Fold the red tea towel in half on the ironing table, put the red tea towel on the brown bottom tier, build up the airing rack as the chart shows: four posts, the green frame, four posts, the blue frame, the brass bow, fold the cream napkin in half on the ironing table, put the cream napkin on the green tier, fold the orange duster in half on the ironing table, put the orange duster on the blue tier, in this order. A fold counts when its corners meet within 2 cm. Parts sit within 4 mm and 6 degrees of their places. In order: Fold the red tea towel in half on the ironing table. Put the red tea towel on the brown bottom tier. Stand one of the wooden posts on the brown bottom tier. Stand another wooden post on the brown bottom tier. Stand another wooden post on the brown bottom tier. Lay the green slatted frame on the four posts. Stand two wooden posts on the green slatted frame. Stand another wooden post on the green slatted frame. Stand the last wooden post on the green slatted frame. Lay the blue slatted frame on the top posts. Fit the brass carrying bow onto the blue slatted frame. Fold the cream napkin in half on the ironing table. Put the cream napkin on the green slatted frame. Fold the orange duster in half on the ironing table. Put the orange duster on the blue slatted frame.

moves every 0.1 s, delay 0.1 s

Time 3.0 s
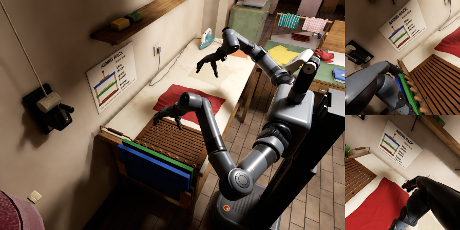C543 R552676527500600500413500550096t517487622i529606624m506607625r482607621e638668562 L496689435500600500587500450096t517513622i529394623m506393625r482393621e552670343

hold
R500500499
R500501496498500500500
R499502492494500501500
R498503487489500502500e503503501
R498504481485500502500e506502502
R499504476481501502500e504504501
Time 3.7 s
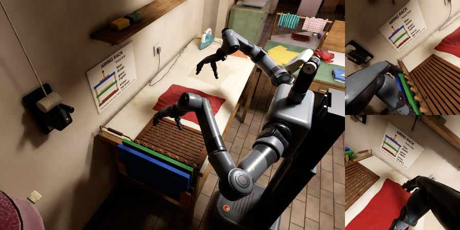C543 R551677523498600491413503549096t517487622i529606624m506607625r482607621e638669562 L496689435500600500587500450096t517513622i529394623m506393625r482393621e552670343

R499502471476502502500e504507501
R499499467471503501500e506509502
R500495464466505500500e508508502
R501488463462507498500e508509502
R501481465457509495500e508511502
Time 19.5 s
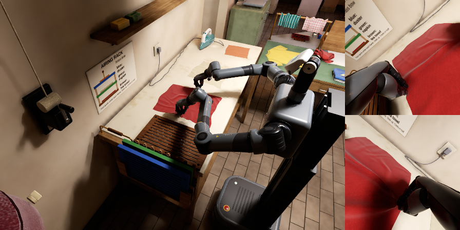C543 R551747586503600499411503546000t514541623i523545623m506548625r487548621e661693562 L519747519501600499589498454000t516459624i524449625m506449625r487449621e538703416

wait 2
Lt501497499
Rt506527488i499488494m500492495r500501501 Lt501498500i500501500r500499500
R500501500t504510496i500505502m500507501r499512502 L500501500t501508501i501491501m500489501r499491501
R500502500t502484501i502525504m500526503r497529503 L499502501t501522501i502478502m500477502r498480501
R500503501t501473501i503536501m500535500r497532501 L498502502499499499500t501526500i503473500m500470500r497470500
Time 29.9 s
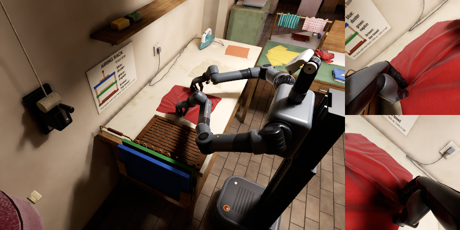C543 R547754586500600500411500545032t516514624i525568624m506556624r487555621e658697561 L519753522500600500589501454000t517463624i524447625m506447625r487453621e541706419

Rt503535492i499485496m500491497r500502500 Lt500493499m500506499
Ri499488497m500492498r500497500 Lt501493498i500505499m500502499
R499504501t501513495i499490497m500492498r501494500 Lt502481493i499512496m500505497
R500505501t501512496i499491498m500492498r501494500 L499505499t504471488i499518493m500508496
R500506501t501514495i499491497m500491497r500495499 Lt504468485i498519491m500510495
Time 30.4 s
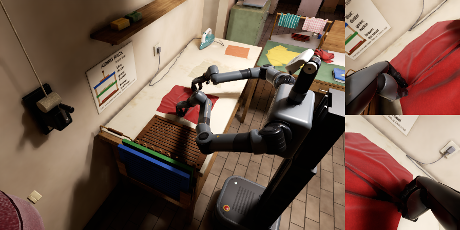C543 R547754586499600500411499545000t518539620i524556622m506550623r487554622e658698561 L519753522500600500589500454000t516462624i524448625m506449625r487453621e541706419

Rt502515494i499490497m500490497r500496499
Rt502517494i499489497m500490497r500496500
Ri499489496
Rt502519493i499488496r500498500
Rt502520492i499488495 L498506500
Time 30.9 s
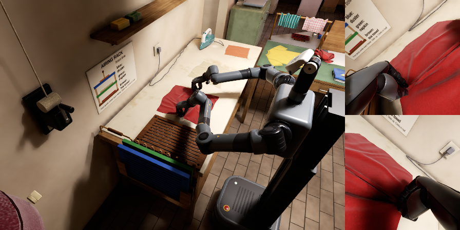C543 R547754586499600501411499545000t518538621i524554623m506548624r487548621e658698561 L519753522500600500589500454000t516461624i524448625m506449625r487453621e540706418

L498506500499500499500
Rt502521492i499487495
R501507501499500498500 L498505500
Rt502521491 L498505500499500499500
Rt502522491i499486494
R501507501498501499500
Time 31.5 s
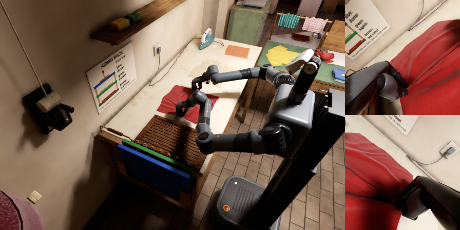C543 R547754586500600501411500545000t518538622i524553624m506548625r487547621e657697561 L519753522501600500589499454000t516461624i524448625m506449625r487453621e541706419

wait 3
L499506500
hold
L498506500499500499500
R500507500
L499505500
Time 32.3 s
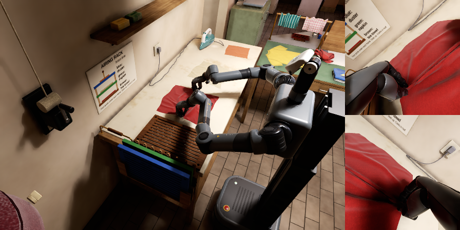C543 R547754586500600500411500546000t518538622i524553624m506548625r487547621e657697561 L519753522501600499589498454000t516461624i524448625m506449625r487453621e541706419

hold
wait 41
R501501501 L498500500
R501495501 L498494499
R500486501500500500500 L498485500
R500478501 L499478500501500501500
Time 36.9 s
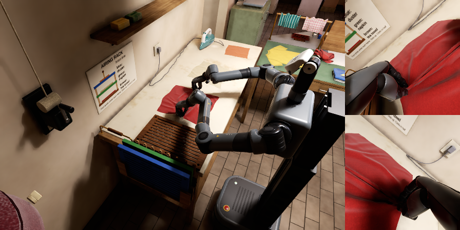C543 R547753586501600499411501546000t518538622i524553624m506548625r487547621e658697561 L518752522502600499589498454000t516461624i524448625m506449625r487453621e540706419

R501474500 L500476499
R500475501501500501500 L499476500500500501500
R499476502 L497477501500500501500
R500477502501501501500 L497477502501500502500
R500476502501501503500 L496477502501501503500
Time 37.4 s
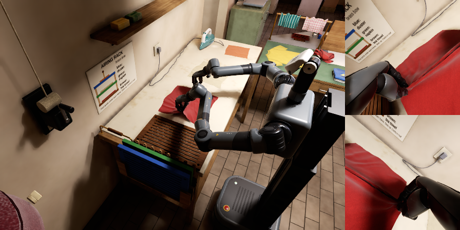C543 R547739587499600500411499546000t518538622i524553624m506548625r487547621e659691563 L517738522500600500589500454000t516461624i524448625m506449625r487453621e538701419

R500476501502502504500 L496477502502502504500e495488500
R500477501502502504500 L495477503502502504500
R500478502502502504500 L494478504502502504500
R500479503502502504500 L492479505502502504500
R499479503502502504500 L491479506502502504500
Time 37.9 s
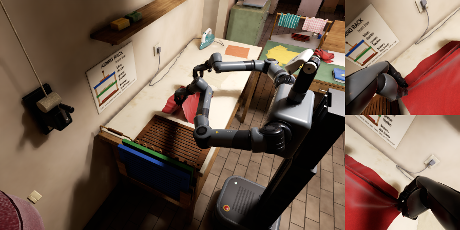C543 R547727588493600504413492549000t518538622i524553624m506548625r487547621e661688563 L515727524493600504587507452000t516461624i524448625m506449625r487453621e537696420

R499479503502502504500 L491478506502502504500
R499479503503502504500 L491479506502502504500
R499480503503502504500 L490480507503502504500
R499481503502502504500 L489481507503502505500
R499481503502502504500e502491501 L489481507503502505500
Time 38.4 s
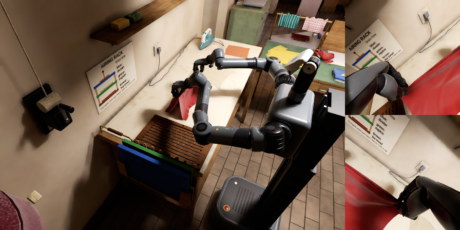C543 R546715590485598509416482551000t518538622i524553624m506548625r487547621e663684563 L509714528486599509584517449000t516461624i524448625m506449625r487453621e536691422

R498481503503503505500 L489481508503503505500
R498482503504504506500 L488483508503504506500
R498484503504505506500 L487483509504505506500
R497485504504505505500 L486485510505506506500e497491499
R496486504504505505500 L485486510505505506500e498492499
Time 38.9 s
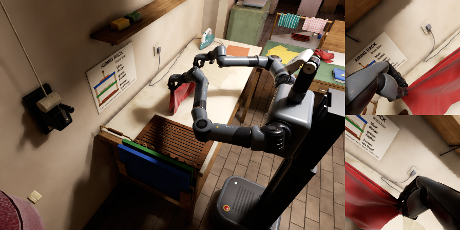C543 R544705592476596517422471556000t518538622i524553624m506548625r487547621e664683563 L502704534477596517578529444000t516461624i524448625m506449625r487453621e535686423

R495486504505505506500 L485486510504505506500
R496487504505505506500 L485487510504505505500
R497489503503504505500 L486489510504504505500
R497491503503504504500 L488491509504504505500
R497493503503503503500 L490494506503503503500
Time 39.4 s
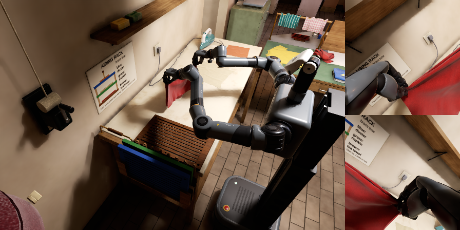C543 R542698594469591527431459560000t518538622i524553624m506548625r487547621e662684563 L495697540469592526569540440000t516461624i524448625m506449625r487453621e535684424

R498496502502502502500 L493496504502502502500
R499498501 L496498502
hold
hold
hold
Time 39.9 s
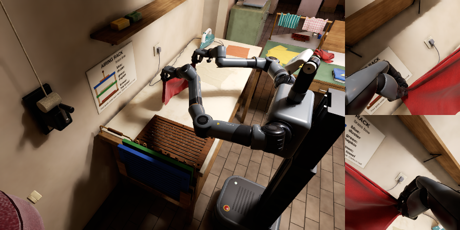C543 R541696595467590530434456560000t518538622i524553624m506548625r487547621e661685563 L492695542468590529567543439000t516461624i524448625m506449625r487453621e536684425

hold
hold
R501504500 L500505499
R502508499 L502509499
R503513498 L503514498
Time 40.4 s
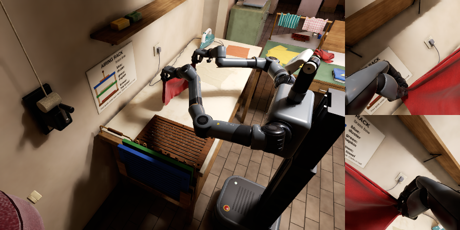C543 R541697595467590530434456560000t518538622i524553624m506548625r487547621e662686563 L492697542468590529567544440000t516461624i524448625m506449625r487453621e536685425

R503516498 L504517498
R504516497 L505518497
R505516496 L506517497
R506515495499500499500 L507516496
R507514494 L508515495
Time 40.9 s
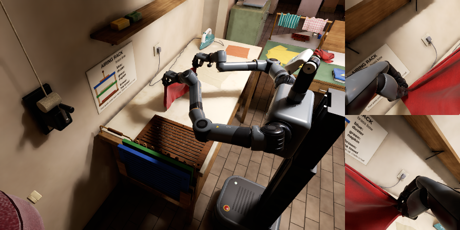C543 R542704593467590530433456560000t518538622i524553624m506548625r487547621e664688563 L495704541468590529567544440000t516461624i524448625m506449625r487453621e536689423

R508514494500501500500 L508514494500501500500e498506491
R509513493500501500500 L509513493
R510511492e510498499 L509512492
R510511491e511496499 L509512492
R511511491499500499500 L509510492
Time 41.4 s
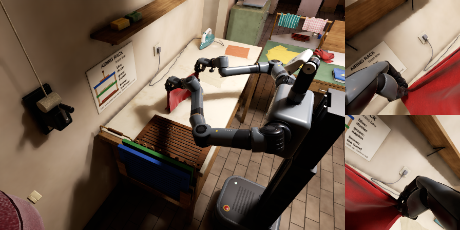C543 R547712589468590530434457561000t518538622i524553624m506548625r487547621e670689562 L500713537468590530566544439000t516461624i524448625m506449625r487453621e535694417

R511511491 L510511492499501499500
R510511492500501500500 L509511492
R510511491 L509511492
R510511491499501499500 L509511492
R510511492 L509512492499500499500
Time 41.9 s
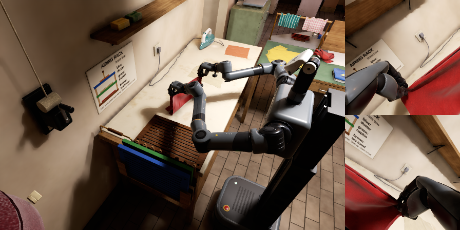C543 R553719584469591529434457562000t518538622i524553624m506548625r487547621e676689561 L505719533469590529566543438000t516461624i524448625m506449625r487453621e535699412

R510512492499500499500 L509512493
R510512492499500499500 L509512493499501499500
R510511492499500499500 L509512492499501499500
R509511491499500499500 L508511492499500499500
R509512491499501499500 L508512492499500499500e500503493
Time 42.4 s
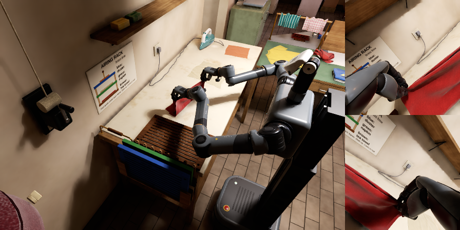C543 R559725579471592527434460563000t518538622i524553624m506548625r487547621e680689559 L510725529471591528566541437000t516461624i524448625m506449625r487453621e536703409

R510512492499501499500 L509512492499501499500
R510512492499500499500 L509512492499501499500
R510511491499500499500 L509512492499500499500
R510511491499500498500 L509511492499500499500
R509512492 L509512491498500499500
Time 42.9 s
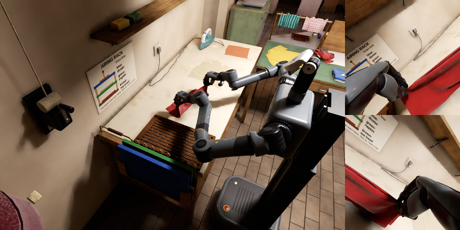C543 R563731575472592526434462564000t518538622i524553624m506548625r487547621e683690558 L514731525472592527567539436000t516461624i524448625m506449625r487453621e536705405

R509512491499501499500 L509512491
R510511491499501499500e505498498 L509511492499501499500
R510512492499500499500 L509511492
R509512492499500499500 L509512492499500499500
R509512491499500499500 L509513491
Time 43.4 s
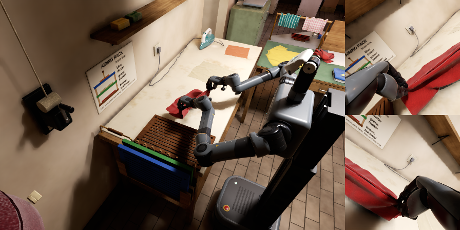C543 R568738570474593525433464565000t518538622i524553624m506548625r487547621e686690557 L519738520474593525567536435000t516461624i524448625m506449625r487453621e537708401

R509512492499500499500 L509512492499500499500
R509512492499500499500 L509512492499500498500
R509512492499500499500 L509512491e501503493
R510512492499500499500 L509512491499500499500
R510512491499500499500 L509512491498500499500
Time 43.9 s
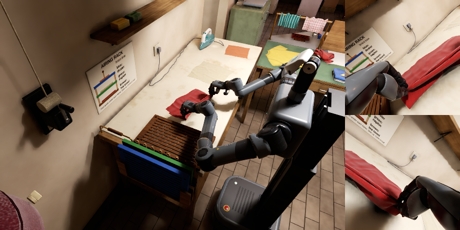C543 R573744565476594523432467566000t518538622i524553624m506548625r487547621e689691555 L524745515476594524568534435000t516461624i524448625m506449625r487453621e539711397

R510511491499500499500 L510511491
R510510491499500498500 L510510491499500499500
R509508491499500499500e504497499 L509509491
R508506492 L508507492
R507504494 L507504494
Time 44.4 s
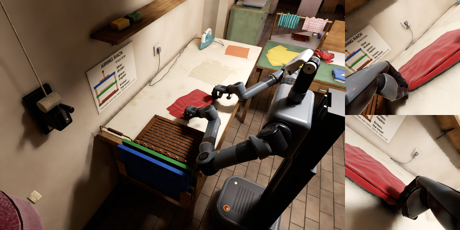C543 R579750560478595521432469566000t518538622i524553624m506548625r487547621e692692554 L529751510477595522568531434000t516461624i524448625m506449625r487453621e540714394

R505503496 L505503496
L502502498
hold
R500500500
hold
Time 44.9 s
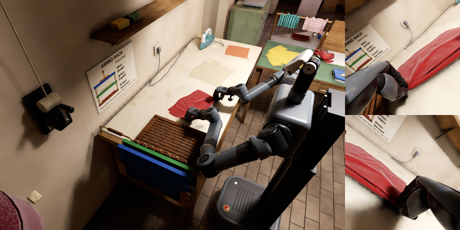C543 R581752558478595521432469566000t518538622i524553624m506548625r487547621e694691553 L531752508477595521568531434000t516461624i524448625m506449625r487453621e541715392

Rt502521491 Lt504470486i498518492m500509495r500499500
R501500499499500499500t501513494i499493496m500498497r499506501 L501499499499500499500t503480491i499510495m500503497r499494500
R501500499498500497500t500498500i501506500m500512500r499513501 L501499499497500497500t501500498i501494500m500490500r499483502
R501499499496500496500t499486502i501514501m500518501r498523502 L501500499496500496500t501514500i501485501m500483500r498482500
R501499499495500495500t499483502i502516501m500520500r499516500 L501500499495500495500t501518500i502483499m500484500
R501499499495500494500m500512500r499509499 L501499499495500494500i501486499m500488500r499493499e495492504
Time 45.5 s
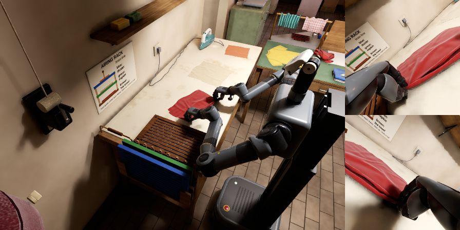C543 R581752558482597517431475568012t517533623i525562624m506561625r486564623e693689554 L532752508482597517570525433012t517466623i525439626m506437625r486437622e540713393

R501500498495500494500t500494500m500506499r500503498 L502499499495500494500t500507500i501494499m500495500r499494500
R501500498495500495500t500499500i500501500r500502499 L501499498495500494500m500499500
R502499499495500495500 L501499498495500495500
R502499499495500494500 L502499499495500495500
R502500498495500494500 L502499499495500494500
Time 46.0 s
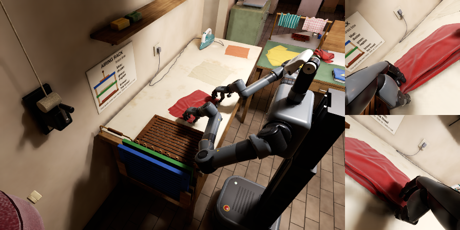C543 R582752557492599507429490570030t517523623i526570625m506570624r485570621e690685556 L533752507492599507571511431031t517477623i526430625m506430625r485429621e538710396

R501500498495500495500 L501499499495500494500
R501499499495500495500 L501499499495501495500
R501499499495500495500 L502499499495501495500
R501500499496500495500 L502499499496500496500
R501500499497500497500 L501500499497500497500
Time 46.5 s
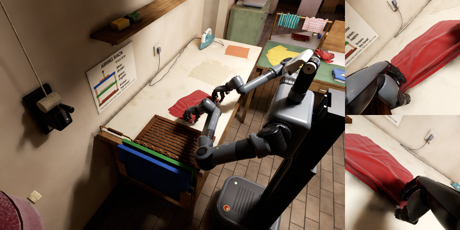C543 R584752556502600498429502570030t517524623i526570625m506570624r485570621e688683557 L534752506502600499571498430031t517477623i526430625m506430625r485429621e537708398

R501500499498500498500 L500500499498500498500
hold
hold
hold
L500500501499500499500
L499500501
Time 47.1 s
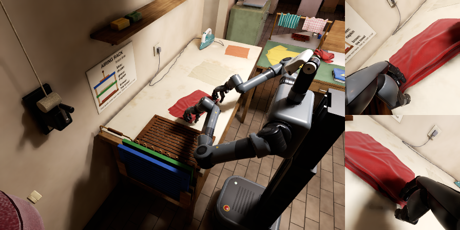C543 R584752555505600495429507570030t517524623i526570625m506570624r485570621e687683557 L534752505505600495571493430031t517477623i526430625m506430625r485429621e537708400

L499501502498500498500
L499501502498500497500
L499500502498500498500
L499500502498500499500
L500500502499500499500
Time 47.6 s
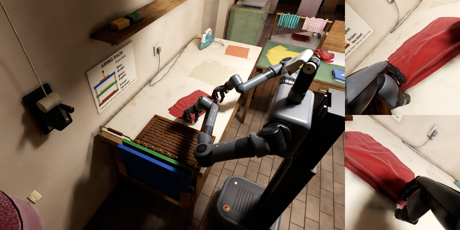C543 R584752555505600495429507570030t517524623i526570625m506570624r485570621e687683557 L534752506508599492571488430031t517477623i526430625m506430625r485429621e537707402

L500500501499500499500
hold
hold
L500500500
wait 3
L500501500
hold
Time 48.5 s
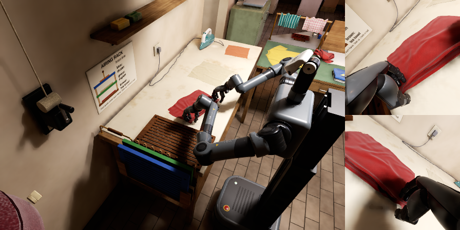C543 R584752555505600495429507570030t517524623i526570625m506570624r485570621e687683557 L534752507510599490571486430031t517477623i526430625m506430625r485429621e537707403

L500501500
hold
L500501499
hold
hold
L500501500
Li500501500
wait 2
L501501499
L502501498
L503501497m500499499
L503500497
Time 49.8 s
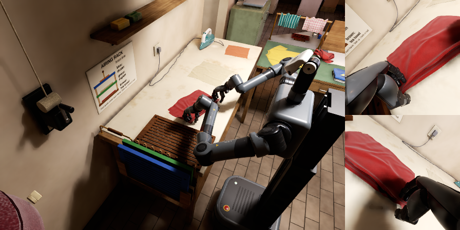C543 R584752555505600495429507570030t517524623i526570625m506570624r485570621e687683557 L534752506509599490571486430031t517477623i526430624m506430625r485429621e537707403

L502500497i500500501m500499500
L502500498m500500501
L502501498
L503501497
L503501497
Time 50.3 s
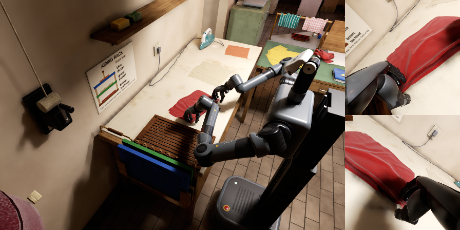C543 R584752555505600495429507570030t517524623i526570625m506570624r485570621e687683557 L536752505509599490571487430031t517477623i526429626m506430625r485429621e537708401

L503501497i500501499
L503501497
L502500497
L502500497
L503500498
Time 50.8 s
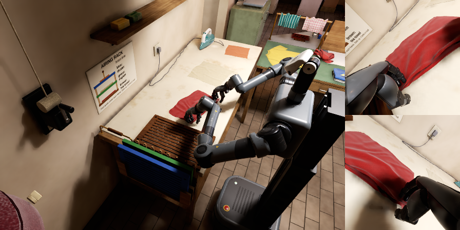C543 R584752555505600495429507570030t517524623i526570625m506570624r485570621e687683557 L537752503510599490571486430031t517477623i526430625m506430625r485429621e537708400

L503500498
L503500498
L502500498
hold
Lm500501499
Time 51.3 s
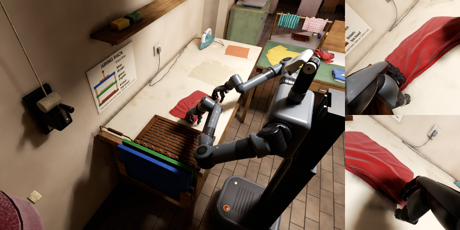C543 R584752555505600495429507570030t517524623i526570625m506570624r485570621e687683557 L538752502510599490571486430031t517477623i526430625m506430624r485429621e537708399

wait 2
R499500500499500499500
R498500500 Lm500499501
R498501500499500498500
R498501500498500498500
R497501500497500498500
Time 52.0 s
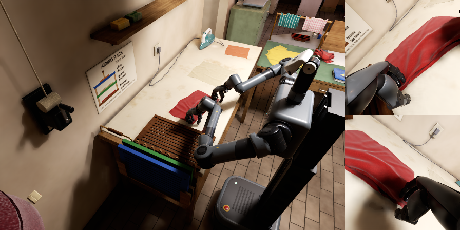C543 R583752555507600493429510570030t517524623i526570625m506570624r485570621e686684558 L538752502510599490571486430031t517477623i526430625m506430625r485429621e537708399

R498501500498500498500
R498501500499500498500
hold
hold
hold
